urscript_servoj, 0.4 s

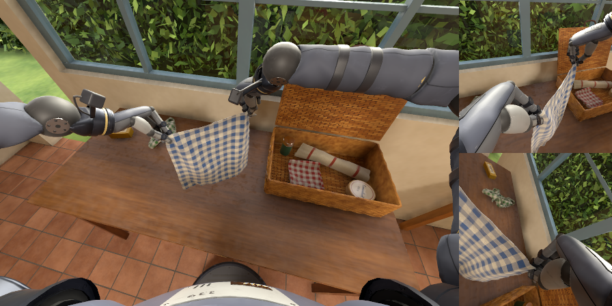R joints 103 33 -97 107 66 -66 43, 561 -61 406, 12 -16 -98, 83 56 1, 0, tips 14 42 124, 21 50 126, 4 49 126, -12 47 122, -28 49 109. L joints -44 108 37 128 97 -22 48, 454 168 405, -10 -60 -79, -98 22 -4, 0, tips 15 -42 125, 21 -52 126, 3 -48 126, -13 -47 122, -28 -49 109. Torso joints 851. Base. Head 0 52. Camera 126 -1 756, 62 0 -79, 0 -100 0
servoj([1.7953, 0.5791, -1.6963, 1.8698, 1.1598, -1.1440, 0.7569]) # right
rq_move(255) # right
set_thumb([0.014, 0.042, 0.124]) # right
set_index([0.021, 0.050, 0.126]) # right
set_middle([0.004, 0.049, 0.126]) # right
set_ring([-0.012, 0.047, 0.122]) # right
set_little([-0.028, 0.049, 0.109]) # right
servoj([-0.7712, 1.8934, 0.6438, 2.2316, 1.6931, -0.3910, 0.8322]) # left
rq_move(255) # left
set_thumb([0.015, -0.042, 0.125]) # left
set_index([0.021, -0.052, 0.126]) # left
set_middle([0.003, -0.048, 0.126]) # left
set_ring([-0.013, -0.047, 0.122]) # left
set_little([-0.028, -0.049, 0.109]) # left
set_torso([0.851])
set_base([0.000, 0.000, 0.0000])
set_head([0.0010, 0.9069])

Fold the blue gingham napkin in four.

servoj([1.7962, 0.5208, -1.6898, 1.8082, 1.1688, -1.1172, 0.6581]) # right
set_thumb([0.017, 0.060, 0.118]) # right
set_index([0.020, 0.039, 0.122]) # right
set_middle([0.005, 0.042, 0.123]) # right
servoj([-0.7645, 1.7470, 0.6110, 2.2908, 1.6420, -0.3138, 0.8098]) # left
set_thumb([0.017, -0.064, 0.117]) # left
set_index([0.020, -0.038, 0.121]) # left
set_middle([0.004, -0.043, 0.123]) # left
set_base([0.000, 0.000, -0.0001])
